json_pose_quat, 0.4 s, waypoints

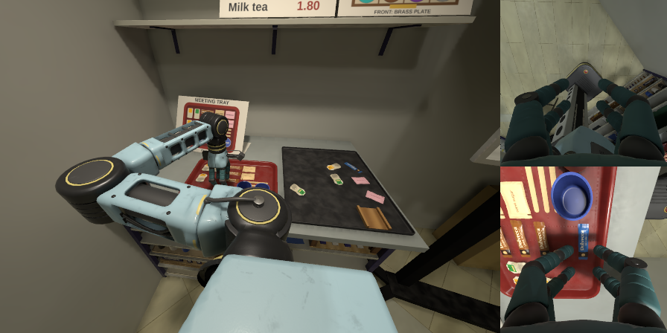R 228 -549 893, 0 0 -100, -2 100 0, 27, tips 19 -21 131, 19 22 131, -19 22 131, -19 -21 131. L 265 289 1070, 0 0 -100, 71 -70 0, 40, tips 19 28 131, 19 -28 131, -19 -28 131, -19 28 131. Base. Head -83 37. Camera 63 -86 1315, 10 -79 -60, -99 -12 0
{"right": {"position": [0.228, -0.549, 0.893], "rotation": [0.001, -0.011, 1.000, 0.000], "gripper": 0.027, "thumb": [0.019, -0.021, 0.131], "index": [0.019, 0.022, 0.131], "middle": [-0.019, 0.022, 0.131], "ring": [-0.019, -0.021, 0.131]}, "left": {"position": [0.265, 0.289, 1.070], "rotation": [0.002, -0.922, -0.388, -0.002], "gripper": 0.040, "thumb": [0.019, 0.028, 0.131], "index": [0.019, -0.028, 0.131], "middle": [-0.019, -0.028, 0.131], "ring": [-0.019, 0.028, 0.131]}, "base": [0.000, 0.000, 0.000], "head": [-1.450, 0.643]}

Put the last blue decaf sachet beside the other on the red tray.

{"right": {"position": [0.229, -0.547, 0.893], "gripper": 0.026, "ring": [-0.019, -0.022, 0.131]}, "left": {"position": [0.267, 0.290, 1.069], "middle": [-0.019, -0.028, 0.132]}, "base": [-0.029, -0.013, 0.000], "head": [-1.445, 0.644]}
